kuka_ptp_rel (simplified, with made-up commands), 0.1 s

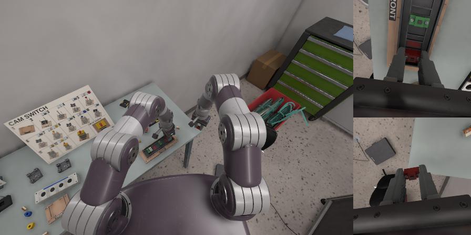R joints 2 50 31 76 0 22 37, 484 -205 82, 1 0 -100, 64 77 1, 27. L joints -26 63 22 71 0 23 -33, 458 -8 43, 0 0 -100, 86 51 0, 27. Torso joints 890. Base. Camera 16 -10 894, 56 -7 -82, -12 -99 0

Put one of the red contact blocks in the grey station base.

R: GRIP(0.0)
L: PTP_REL {A1 -0.07, A2 0.25, A3 0.01, A4 -0.18, A5 0.00, A6 -0.08, A7 0.07}
L: GRIP(0.1)
